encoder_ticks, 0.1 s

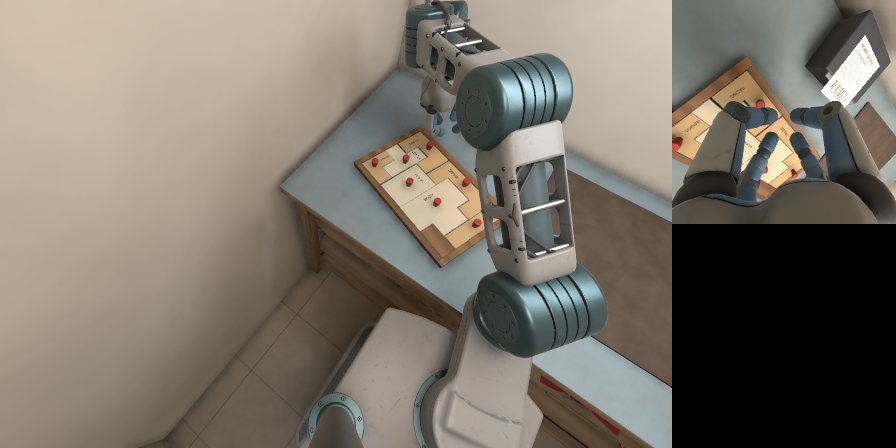R joints -12 -41 47 66 46 64 109, 609 308 123, 21 -25 -94, -18 -96 22, 31, tips 0 -25 158, 25 0 157, 0 25 157, -24 0 157. Torso joints 576. Base. Camera -10 199 727, 35 25 -90, 58 -81 0
1914,1587,2581,2804,2575,2772,3290,31,0,-25,158,25,0,157,0,25,157,-24,0,157,576,0,0,2048

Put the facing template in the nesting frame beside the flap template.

1942,1540,2532,2879,2571,2714,3217,31,0,-25,158,25,0,157,0,25,157,-24,0,158,576,0,0,2048
